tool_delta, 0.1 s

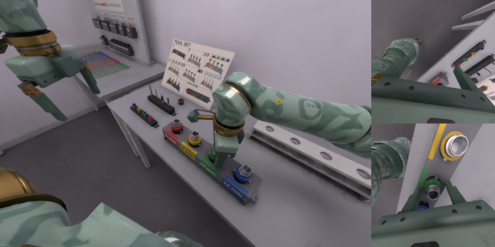R 100 345 205, 1 100 0, 12 0 99, 62. L -286 198 276, -1 100 0, 20 0 98, 110. Base. Head 22 46. Camera 1311, 0 72 70, 100 0 0

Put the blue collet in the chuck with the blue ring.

R500500500500500500500 L500500500 B500500500 E502500
